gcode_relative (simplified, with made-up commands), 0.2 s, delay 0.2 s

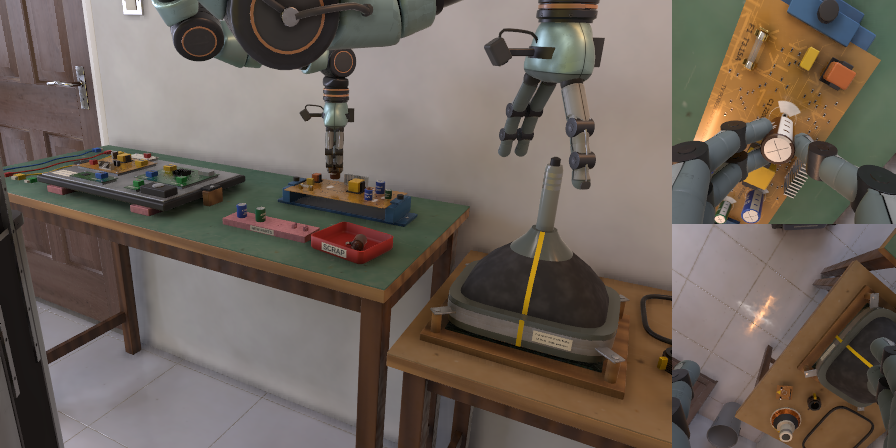R 603 -145 270, 0 0 -100, 0 100 0, 126, tips 0 -75 146, 12 74 147, -12 74 147. L 473 517 101, 0 -3 -100, 24 97 -3, 13, tips 0 14 144, 12 -17 146, -12 -16 146. Base. Camera 264 -701 408, 16 92 -35, 99 -16 2

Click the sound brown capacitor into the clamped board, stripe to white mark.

T1 G91 G1 X0.3 Y0.0 Z-0.2
T2 G91 G1 X0.0 Y0.3 Z-5.4 A-0.4 B0.0 C-0.3 S0.0
